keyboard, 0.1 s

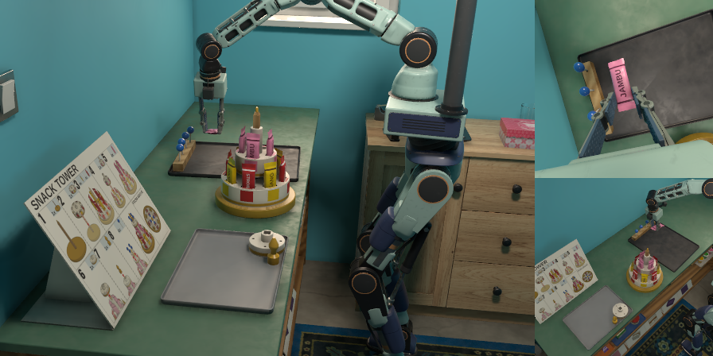R -164 636 1946, 1 97 25, 99 2 -10, 35. Base. Camera 1518, 1 39 92, 100 -2 0

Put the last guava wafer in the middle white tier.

> d13 r18 s20 k6 e1 j1 x4
